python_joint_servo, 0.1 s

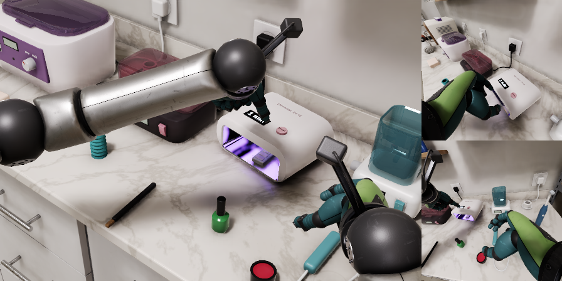R joints 32 44 -36 117 44 -55 73, 549 -109 187, 11 70 -70, 99 -14 1, 45, tips 15 17 125, 24 77 125, 7 77 125, -10 40 66, -21 39 60. L joints 57 11 -50 76 1 -98 115, 715 117 175, 47 -17 -87, -34 -94 0, 24, tips 15 -20 124, 15 -74 125, 6 -44 74, -10 -40 66, -21 -39 60. Camera 21 -349 709, 63 51 -59, 64 -77 2
right.servo_j([0.551, 0.772, -0.626, 2.044, 0.776, -0.966, 1.274])
right.gripper.move(0.045)
right.move_thumb(0.015, 0.017, 0.125)
right.move_index(0.024, 0.077, 0.125)
right.move_middle(0.007, 0.077, 0.125)
right.move_ring(-0.010, 0.040, 0.066)
right.move_little(-0.021, 0.039, 0.060)
left.servo_j([0.991, 0.183, -0.865, 1.333, 0.023, -1.717, 2.013])
left.gripper.move(0.024)
left.move_thumb(0.015, -0.020, 0.124)
left.move_index(0.015, -0.074, 0.125)
left.move_middle(0.006, -0.044, 0.074)
left.move_ring(-0.010, -0.040, 0.066)
left.move_little(-0.021, -0.039, 0.060)

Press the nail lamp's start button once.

finish()
